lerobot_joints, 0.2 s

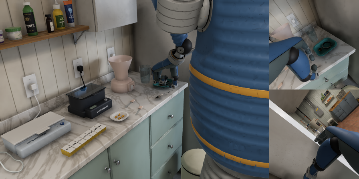R joints 146 -9 50 144 59 98 69, 561 -58 505, 91 39 -14, 39 -92 0, 154, tips 26 -17 196, 37 167 199, 7 168 200, -22 168 194. L joints 114 0 23 114 56 52 -13, 620 163 45, 6 -8 -99, -79 -61 0, 9, tips 30 -50 176, 32 -100 178, 11 -70 120, -18 -65 107. Torso joints 378. Camera -677 514 624, 91 -11 -40, -14 -99 -5
{"right_j1.pos": 145.7, "right_j2.pos": -8.6, "right_j3.pos": 49.6, "right_j4.pos": 143.5, "right_j5.pos": 59.4, "right_j6.pos": 98.1, "right_j7.pos": 68.9, "right_grip.pos": 100, "right_thumb_x.pos": 26.3, "right_thumb_y.pos": -17.3, "right_thumb_z.pos": 196.4, "right_index_x.pos": 37.1, "right_index_y.pos": 167.0, "right_index_z.pos": 198.5, "right_middle_x.pos": 7.0, "right_middle_y.pos": 167.8, "right_middle_z.pos": 199.6, "right_ring_x.pos": -22.1, "right_ring_y.pos": 168.4, "right_ring_z.pos": 193.7, "left_j1.pos": 114.2, "left_j2.pos": -0.2, "left_j3.pos": 23.5, "left_j4.pos": 113.6, "left_j5.pos": 55.7, "left_j6.pos": 52.2, "left_j7.pos": -12.8, "left_grip.pos": 6, "left_thumb_x.pos": 29.8, "left_thumb_y.pos": -50.5, "left_thumb_z.pos": 175.9, "left_index_x.pos": 32.2, "left_index_y.pos": -100.3, "left_index_z.pos": 178.3, "left_middle_x.pos": 10.7, "left_middle_y.pos": -69.9, "left_middle_z.pos": 119.7, "left_ring_x.pos": -18.4, "left_ring_y.pos": -64.8, "left_ring_z.pos": 106.9, "t1.pos": 377.5}

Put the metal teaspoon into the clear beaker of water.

{"right_j1.pos": 145.7, "right_j2.pos": -8.6, "right_j3.pos": 49.6, "right_j4.pos": 143.5, "right_j5.pos": 59.4, "right_j6.pos": 98.1, "right_j7.pos": 68.9, "right_grip.pos": 100, "right_thumb_x.pos": 26.3, "right_thumb_y.pos": -17.3, "right_thumb_z.pos": 196.4, "right_index_x.pos": 37.1, "right_index_y.pos": 167.0, "right_index_z.pos": 198.5, "right_middle_x.pos": 7.0, "right_middle_y.pos": 167.8, "right_middle_z.pos": 199.6, "right_ring_x.pos": -22.1, "right_ring_y.pos": 168.4, "right_ring_z.pos": 193.7, "left_j1.pos": 113.1, "left_j2.pos": -0.4, "left_j3.pos": 23.3, "left_j4.pos": 113.0, "left_j5.pos": 55.1, "left_j6.pos": 52.5, "left_j7.pos": -12.2, "left_grip.pos": 6, "left_thumb_x.pos": 29.8, "left_thumb_y.pos": -50.5, "left_thumb_z.pos": 175.4, "left_index_x.pos": 32.2, "left_index_y.pos": -100.6, "left_index_z.pos": 178.4, "left_middle_x.pos": 11.0, "left_middle_y.pos": -69.9, "left_middle_z.pos": 119.4, "left_ring_x.pos": -18.3, "left_ring_y.pos": -64.3, "left_ring_z.pos": 106.5, "t1.pos": 377.5}
